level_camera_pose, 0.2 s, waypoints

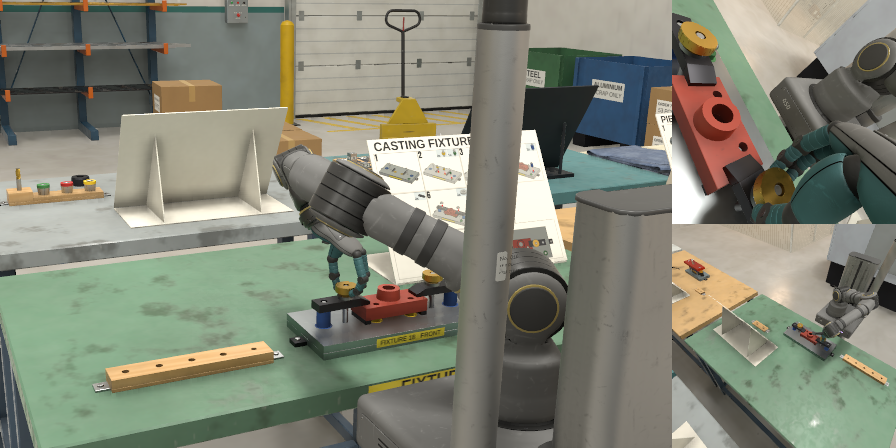R 28 490 1326, 0 100 1, 75 0 -66, 27, tips 14 18 104, 20 58 105, 5 59 105. Base. Camera 578, 1 28 96, 100 -2 0
R507622582500600501575500434027t500500500i500500500m500500500 B500500500

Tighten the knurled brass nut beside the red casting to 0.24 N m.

R506622582500600500546500411013t504537483i497481494m500482492
